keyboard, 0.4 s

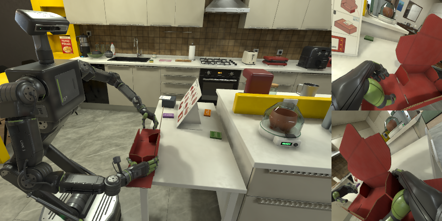R -106 616 715, -2 21 98, 100 -3 3, 96, tips 15 -27 114, 21 122 113, 4 121 117, -12 121 112, -25 116 93. L -97 596 998, -3 58 -82, -100 -1 3, 49, tips 15 -15 124, 21 -79 126, 4 -79 126, -13 -80 122, -27 -81 109. Base. Camera 1394, 1 43 90, 100 -2 0

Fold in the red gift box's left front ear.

L> a89 r2 w12 i3
